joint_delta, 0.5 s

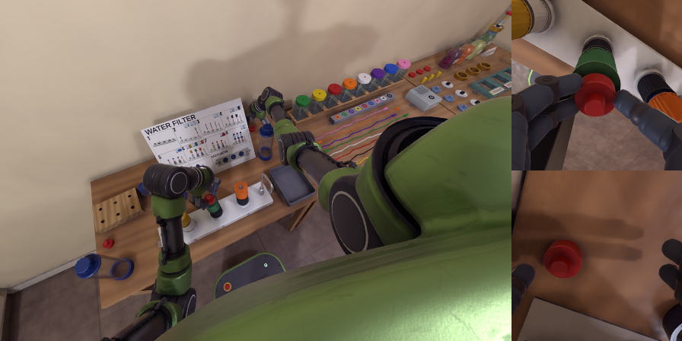R joints 17 45 38 34 -59 120, 740 -370 38, 0 0 -100, -86 -51 0, 108, tips 0 -63 145, 12 62 147, -12 62 147. L joints -30 4 132 22 -103 157, 392 -3 209, -3 1 -100, 44 -90 -2, 26, tips 0 22 144, 12 -20 146, -12 -21 146. Torso joints 662. Base. Camera 95 -32 831, 45 -23 -87, -45 -89 0

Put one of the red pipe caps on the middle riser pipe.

R500522431518538468501t500500500i500500500m500500500 L502481484499531485485t500474489i500521491m500522491 B500500500
